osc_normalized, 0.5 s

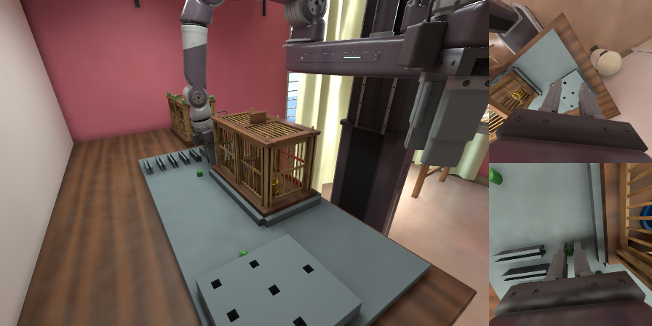R 395 -240 815, -15 0 -99, -1 100 0, 17. L 367 340 1045, 1 0 -100, 71 71 0, 34. Base. Camera 650 434 1137, -45 -79 -43, -86 51 -3

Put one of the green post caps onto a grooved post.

[-0.003, 0.037, 0.536, 0.000, 0.000, 0.000, 0.99, 0.000, 0.000, 0.000, 0.000, 0.000, 0.000, 0.27, 0.000, 0.000, 0.000]
